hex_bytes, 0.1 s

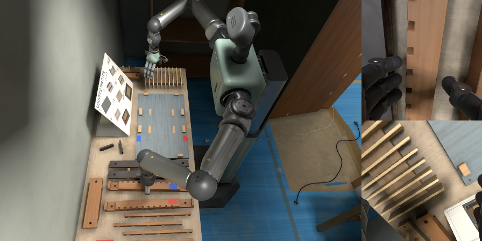R -68 1133 1217, 1 100 0, -45 1 -89, 126, tips 0 -75 145, 23 74 147, 0 74 147, -23 74 147. L -54 1244 502, 0 100 4, 2 4 -100, 48, tips 0 34 145, 23 -32 147, 0 -32 147, -23 -32 147. Base. Camera 1289, 7 81 59, 100 -9 0

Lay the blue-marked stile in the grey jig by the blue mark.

80080080080080080000080080080080080080080080080080080080080280182E800800800AC58007D6800800821801800821801800821800800800800
